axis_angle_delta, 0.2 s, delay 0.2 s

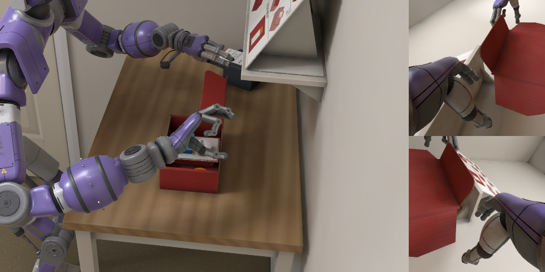R 601 -207 1021, 96 15 -25, 7 72 69, 80, tips 15 -1 124, 23 94 125, 6 94 125, -10 40 66. L 582 129 1013, 93 -15 -33, -11 74 -66, 80, tips 15 1 125, 24 -94 126, 6 -94 125, -10 -40 66. Base. Camera 612 -1300 1892, -4 78 -63, 99 9 4

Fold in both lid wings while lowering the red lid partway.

right position: 0.0 0.0 0.0; gripper: 7.9; thumb: 0.0 0.0 0.0; index: 0.0 0.0 0.0; middle: 0.0 -0.1 -0.1; ring: 0.0 0.0 0.0
left position: 1.7 -0.3 0.8; rotation: -0.40 -0.85 0.35 4.9; gripper: 8.0; thumb: 0.0 0.0 0.0; index: 0.0 0.0 0.0; middle: 0.0 -0.1 0.0; ring: 0.0 0.0 0.0
base: 0.0 0.0 0.0
